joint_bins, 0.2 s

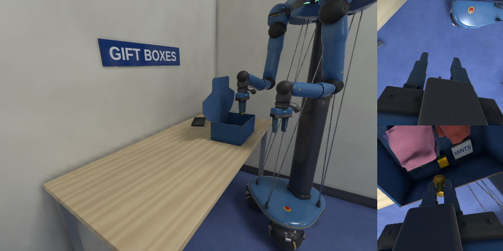R joints -30 2 106 4 -107 87, 394 -23 186, -1 6 -100, -83 -56 -2, 17. L joints 8 -21 119 0 -98 -96, 303 247 137, 0 0 -100, -100 -3 0, 44. Torso joints 840. Base. Camera 898 1067 471, -12 -94 -31, -99 14 -4

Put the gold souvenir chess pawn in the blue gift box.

123 141 110 130 133 115 26 127 127 130 128 128 129 119 128 128 128 128
